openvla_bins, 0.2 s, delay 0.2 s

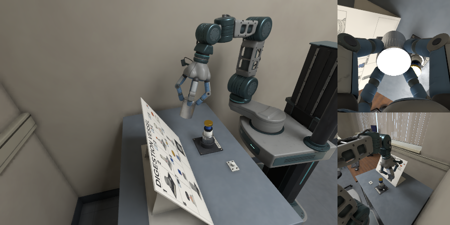R 92 -57 708, -20 89 41, 97 24 -6, 52, tips 0 -35 157, 35 0 158, 0 36 157, -36 0 157. Base. Camera 572, -7 -84 -54

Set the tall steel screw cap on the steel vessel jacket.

146 134 118 140 113 100 60 128 128 128 128 128 128 128 128 128 128 128 128 128 128 128
